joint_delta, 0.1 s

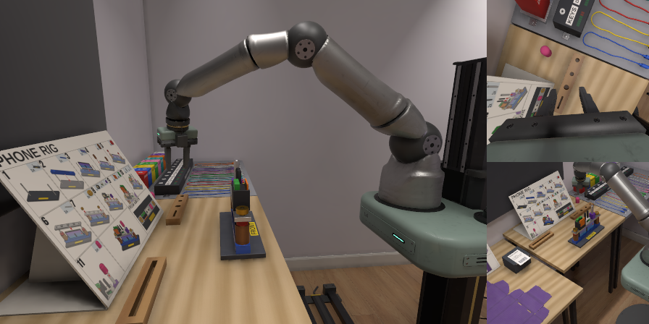R joints -5 47 -32 71 14 58 41, 681 -191 952, 10 -22 -97, -90 -45 1, 44. Torso joints 485. Base. Camera 548 654 1129, -9 -98 -20, -100 9 -1

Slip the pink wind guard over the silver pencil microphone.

R543566520408502487460500 B500500500
